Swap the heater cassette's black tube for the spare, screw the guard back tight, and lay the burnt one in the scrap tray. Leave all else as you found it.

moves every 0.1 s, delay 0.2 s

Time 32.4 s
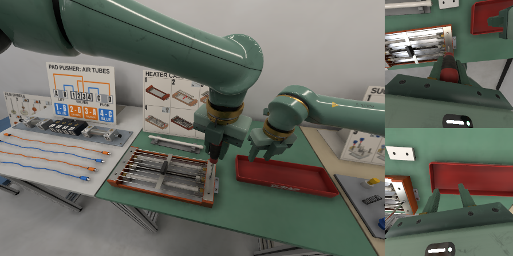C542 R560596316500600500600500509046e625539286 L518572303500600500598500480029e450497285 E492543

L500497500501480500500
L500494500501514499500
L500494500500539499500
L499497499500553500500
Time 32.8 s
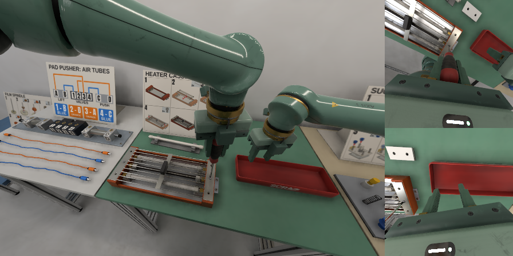C542 R560596316500600500600500509046e625539285 L518571303501600500600500493029e449498286 E492543

L500499499500558501500
L500500499500559501500
L500500499500559500500
L500500500500558500500
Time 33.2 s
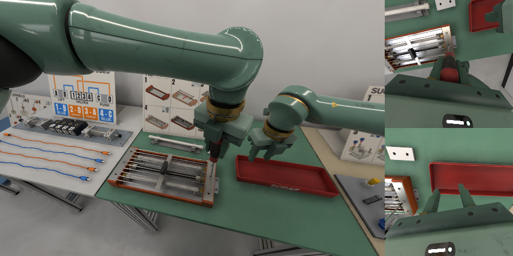C542 R560596316500600500600500509046e625539285 L518570303500600500558500418029e446509292 E492543

L500500500500558500500
L500500499501559500500e500528508
L500500498501559500500
L500500499500559501500
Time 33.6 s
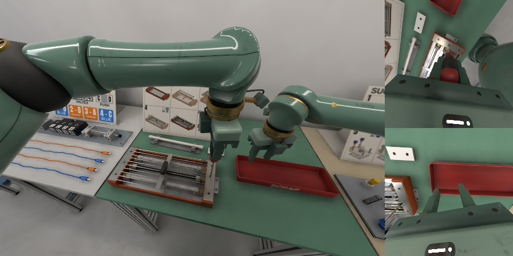C542 R559596316500600500600500509046e625540286 L518570303501600500472500404029e445521296 E492543

L500500499500558501500
L500500499500559500500
L500500499500559500500
L500499499500559500500
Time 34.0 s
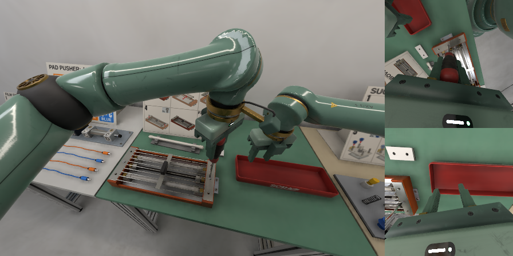C542 R559596317500600500600500509046e625540286 L518570303500600500408500462029e447532298 E492543

L500499499500559500500e503508501
L500500499500558500500e500501501
L500499499500558500500e500501500
L500499499500558500500e500500500
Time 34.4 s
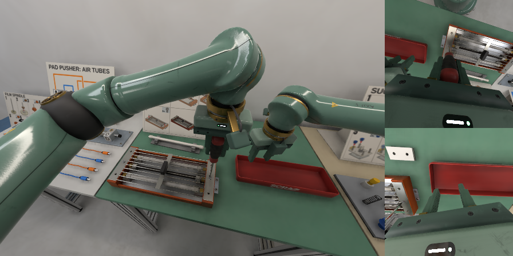C542 R560595316500600500600500509046e625539285 L518570303500600500408500538029e448536298 E492543

L500500499500559500500e499499500
L500500500500555500500e499500500
L500499500500535499500
L500501499
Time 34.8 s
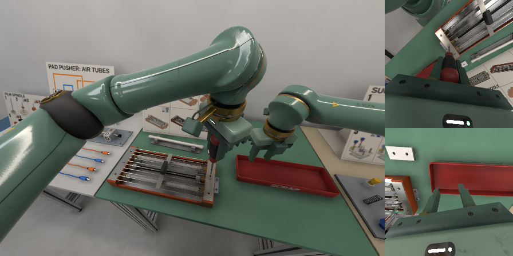C542 R560595316500600500600500509046e625539285 L518570303500600500475500597029e448536298 E492543

L500504499500502500500
L500506500
L500505499
hold
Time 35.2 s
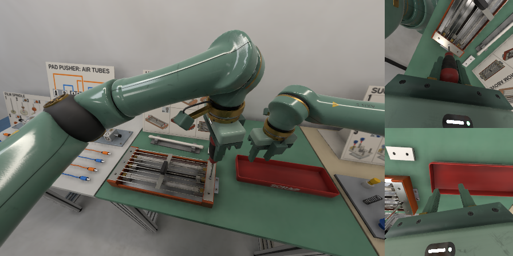C542 R560595316500600500600500509046e625539285 L518571303501600500480500598029e448538299 E492543

hold
hold
L500502500500476500500
L500502500500451500500
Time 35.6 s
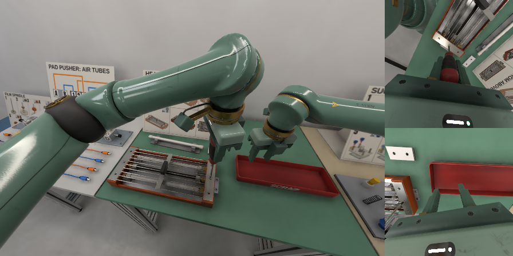C542 R560596316500600500600500509046e625539286 L518571303501600500480500598029e448538299 E492543

L499502500500442501500
L499502500500442501500
L499502500500442501500
L499502500499441501500
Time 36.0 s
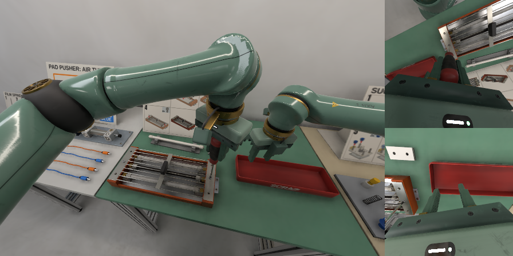C542 R560596316500600500600500509046e625539286 L518571303501600500417501556029e445528298 E492543

L499502500499442501500
L499502500499442501500
L500502499499442501500
L500502499500441501500
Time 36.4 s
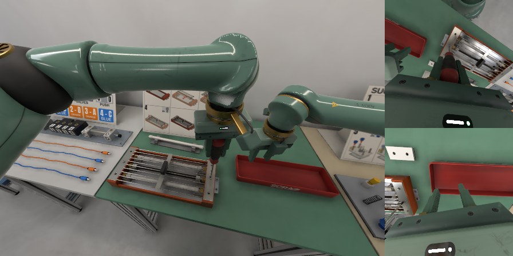C542 R560596316500600500600500509046e625539286 L518572303501600500408501462029e445516295 E492543

L500502499500442501500
L500502500499442500500
L500502500499442500500
L500502500500442500500
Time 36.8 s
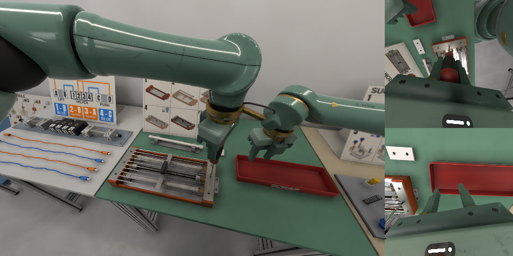C542 R560595316500600500600500509046e625539286 L518572303501600500460500408029e447505290 E492543

L500501500500442500500e509481488
L500501500500442500500e505491494
L500501500500441500500e503496497
L500501500500442500500e501500500
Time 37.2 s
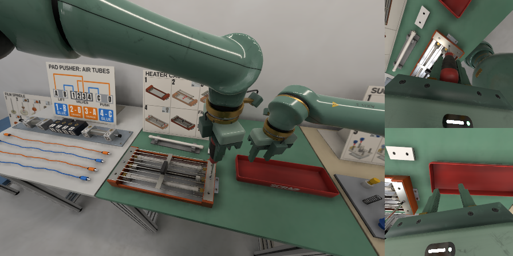C542 R560596316500600500600500509046e625539286 L518572303500600500544500410029e450497286 E492543

L500501500500442500500e500500500
L500501500500441499500e500500500
L500501500500442499500e499500500
L500501500500448499500e498501501
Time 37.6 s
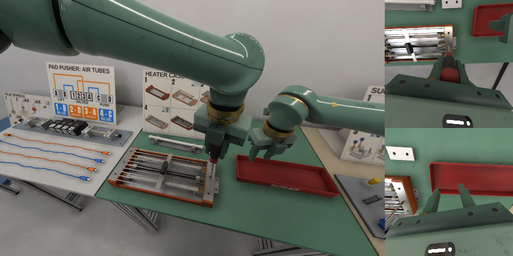C542 R560595316500600500600500509046e625539286 L518572303500600500597500476029e450497285 E492543

L500497500500478500500
L500493499501514500500
L500493499501539499500
L500497499500553500500
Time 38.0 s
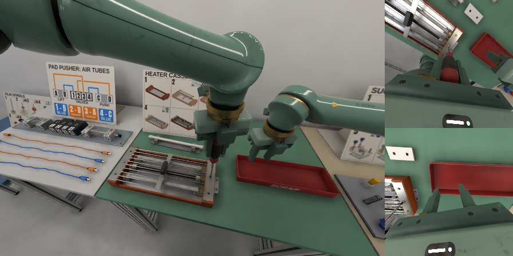C542 R560596316500600500600500509046e625539285 L518571303500600500600500507029e449498286 E492543

L500500500500557501500
L500500500500558500500
L500500499500559500500
L500500499500559501500e499530512
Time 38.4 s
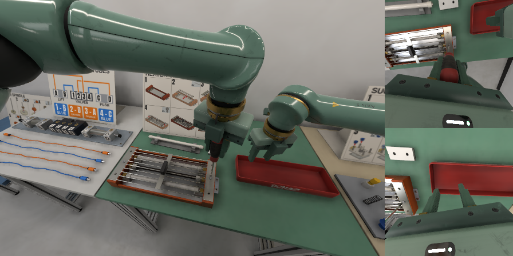C542 R560595316500600500600500509046e625539285 L518570303501600500564500423029e446508292 E492543

L500500499500559501500
L500500500500559500500
L500499499500558500500
L500500498500559500500
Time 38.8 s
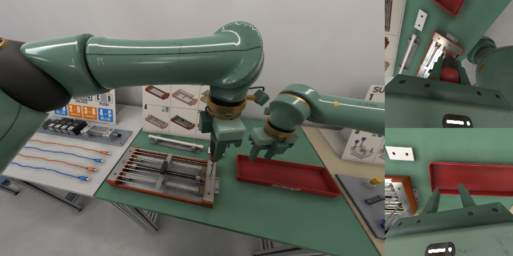C542 R560595316500600500600500509046e625539285 L518569303500600500491500400029e445520296 E492543

L500500499500559500500
L500500499500559500500
L500500499501559500500
L500499499501558500500e505514500
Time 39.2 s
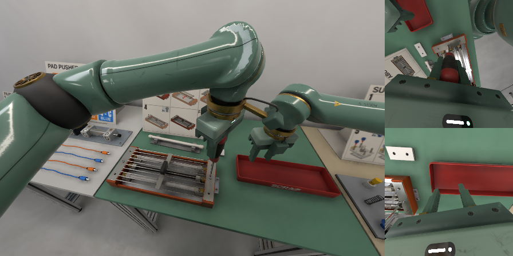C542 R560595316500600500600500509046e625539285 L518569302500600500411500455029e447531298 E492543

L500499499500559500500e503506499
L500500499500559500500e502502500
L500500500500559500500e500501500
L500499500500559500500e500499500
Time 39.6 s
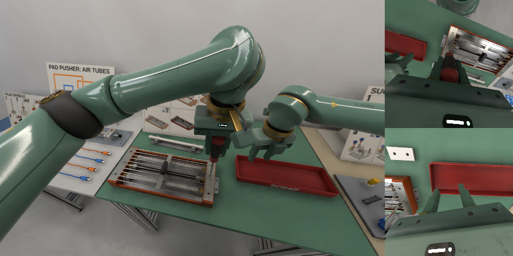C542 R559596316500600500600500509046e625540286 L518570303500600500405500531029e448536299 E492543

L500499499500560500500e500499500
L500500498500555500500e500502500
L500500499500534500500
L500501499500512500500
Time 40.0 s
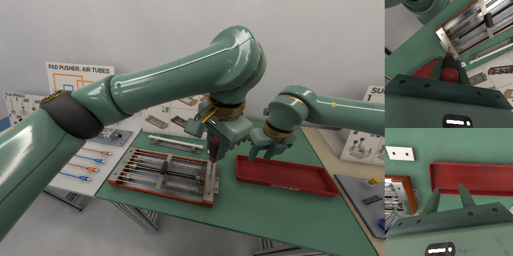C542 R560596316500600500600500509046e625540285 L518570303500600500469500595029e448536298 E492543

L500504500
L500507500500500500500
hold
hold
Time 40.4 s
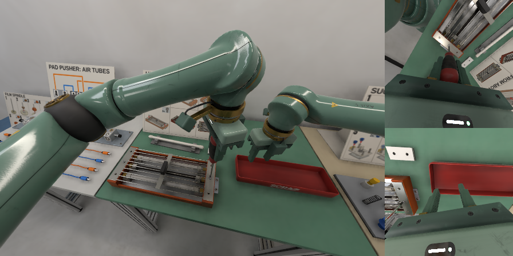C542 R560596316500600500600500509046e625540286 L518571303500600500473500596029e449538299 E492543

hold
L499502500500476500500
L499502500500452500500
L499502500500442501500
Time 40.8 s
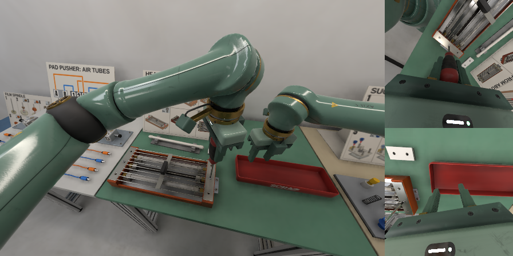C542 R560596316500600500600500509046e625540286 L518572303501600500460500592029e448537299 E492543

L499502500500441501500
L499502500500441501500
L499502500500442501500
L499502500499441501500
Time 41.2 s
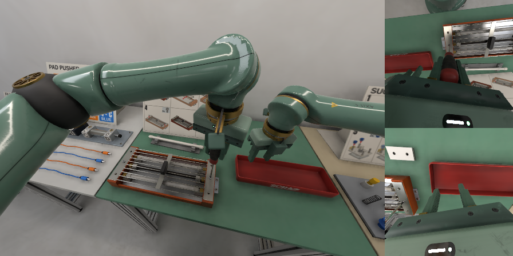C542 R560596316500600500600500509046e625540286 L518572303501600500405501530029e445525298 E492543

L499502500499442501500
L500502500499442501500
L500502500500441501500
L500502499500442501500
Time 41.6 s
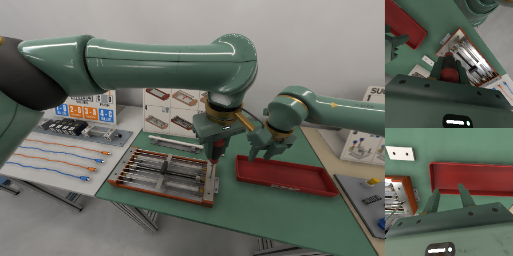C542 R560596316500600500600500509046e625540286 L518572303501600500416501446029e445513294 E492543

L500502500500441501500
L500502500499442500500
L500502500500441500500
L500502500500441500500e509480487
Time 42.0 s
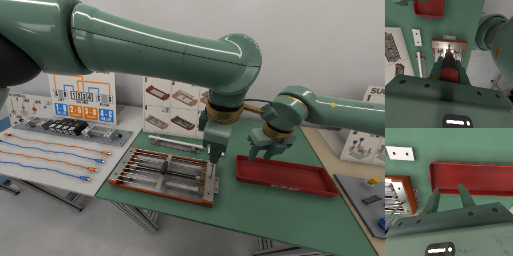C542 R560596316500600500600500509046e625540286 L518572303501600500487500401029e447502289 E492543

L500502500500441500500e505490493
L500502500500441500500e502496497
L500502500500441500500e501500500
L500502500500441500500e499502501
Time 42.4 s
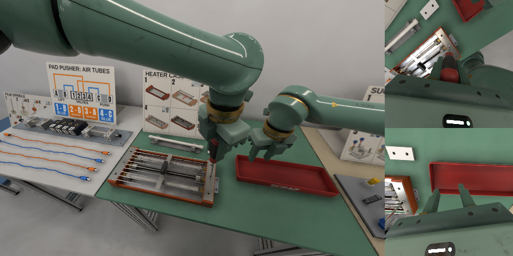C542 R560596316500600500600500509046e625539286 L518572303500600500575500434029e450497285 E492543

L500502500500442500500e499502501
L500502500500441499500e499500500
L500501500500448499500e498501501
L500497500501479499500e496505504
